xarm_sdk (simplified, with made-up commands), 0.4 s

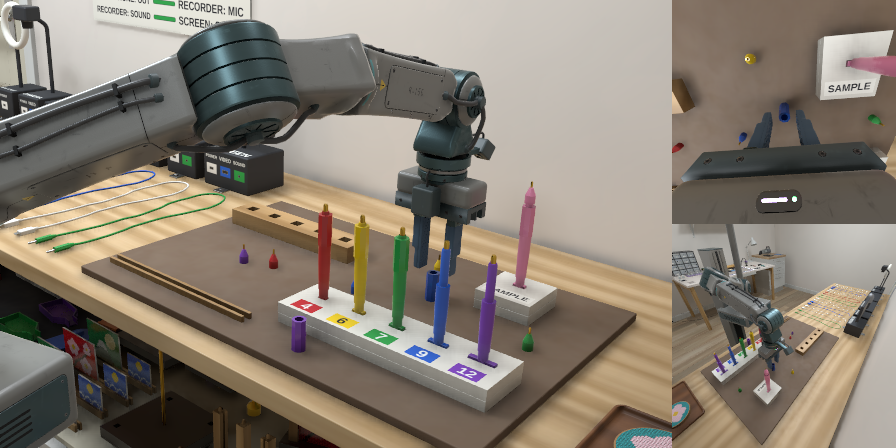R 549 -407 866, -1 0 -100, -22 -97 0, 34. Camera -398 -722 1281, 84 41 -35, 45 -89 3
arm.set_servo_cartesian([548.7, -406.9, 866.2, -180.0, 0.5, -13.0])
arm.set_gripper_position(261)

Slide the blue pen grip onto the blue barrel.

arm.set_servo_cartesian([548.1, -407.4, 842.3, -179.9, 0.4, -13.0])
